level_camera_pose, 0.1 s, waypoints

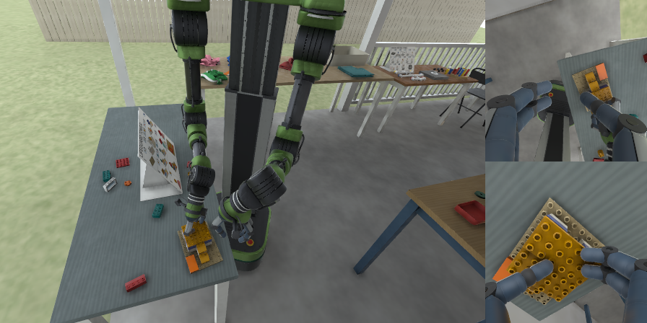R -124 825 544, -1 100 -1, 32 1 95, 32, tips 0 -24 128, 12 25 130, -12 25 130. L 19 626 393, 0 100 -1, -100 0 4, 37, tips 0 27 145, 12 -27 147, -12 -27 146. Base. Camera 879, 5 65 76, 100 -8 0
R469706386499600499532501595032t500500500i500500500m500500500 L505656348500600499400500504037t500500500i500500500m500500500 B500500500

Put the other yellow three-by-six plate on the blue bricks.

R469711386499600500533501594017t500515493i500488497m500489496 L505657348500600499400500504037t500499500
